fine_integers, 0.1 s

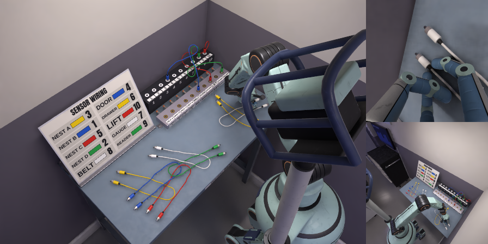R 380 -328 21, -18 -62 -77, 20 74 -64, 26, tips 0 28 102, 16 8 146, -15 9 147. Base. Camera -89 673 1240, 41 -43 -80, -72 -70 0
38048,-32842,2092,-3804,-28393,10269,2623,0,2807,10221,1552,836,14618,-1519,901,14653,0,0,0

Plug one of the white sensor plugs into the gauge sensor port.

38028,-33001,1422,-3810,-28405,10275,2606,0,2795,10177,1545,828,14621,-1509,900,14657,-3,1,0
